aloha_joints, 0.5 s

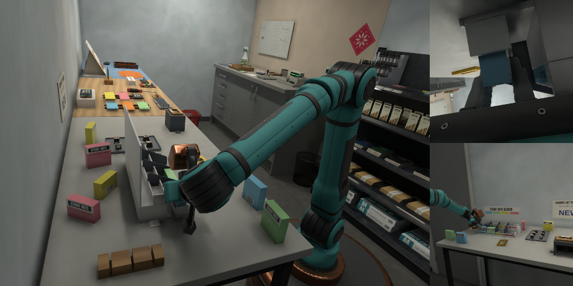R joints -22 9 105 -51 90 120, 685 67 47, 6 -82 -57, 100 7 0, 24. Base. Camera 832 675 453, -34 -86 -38, -94 32 11
[-0.387, 0.157, 1.833, -0.894, 1.566, 2.093, 0.21, 0.000, 0.000, 0.000]

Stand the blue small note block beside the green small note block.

[-0.387, 0.159, 1.837, -0.893, 1.563, 2.097, 0.32, 0.000, 0.000, 0.000]
